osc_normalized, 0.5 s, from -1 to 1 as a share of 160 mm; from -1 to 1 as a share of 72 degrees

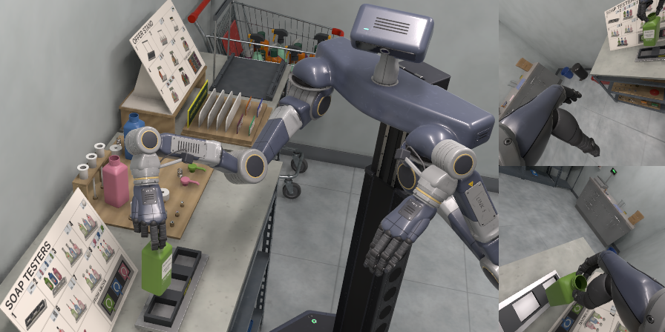R 655 -84 243, 0 1 -100, 41 91 1, 24, tips 14 26 124, 24 66 126, 6 64 125, -10 43 56, -22 42 51. L 349 352 380, 0 0 -100, -100 0 0, 96, tips 15 12 123, 21 -106 124, 4 -106 125, -13 -107 122, -28 -104 102. Base. Camera 1238 943 1286, -52 -63 -57, -80 60 6

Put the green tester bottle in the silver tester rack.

[0.027, 0.162, -0.204, -0.004, -0.002, 0.137, 0.80, 0.000, 0.000, 0.000, 0.000, 0.000, 0.000, 0.000, 0.000, 0.000, 0.000, 0.000, 0.000, 0.000, 0.000, 0.000, 0.000, 0.000, 0.000, 0.000, 0.000, 0.000, -1.00, 0.000, 0.000, 0.000, 0.000, 0.000, 0.000, 0.000, 0.000, 0.000, 0.000, 0.000, 0.000, 0.000, 0.000, 0.000, 0.000, 0.000, 0.000]
